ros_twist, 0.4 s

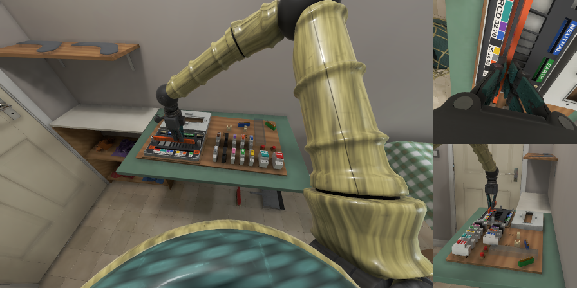R 696 60 116, 0 -1 -100, 94 -34 0, 7. Base. Head -12 46. Camera 128 -16 627, 68 -14 -72, -21 -98 0

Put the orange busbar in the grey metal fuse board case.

twist: {linear: {x: -0.017, y: 0.034, z: -0.094}, angular: {x: 0.00, y: 0.00, z: 0.00}}
gripper: {position: 0.000}
cmd_vel: {linear: {x: 0.000, y: 0.000}, angular: {z: 0.000}}
head: {pan: 0.00, tilt: 0.00}
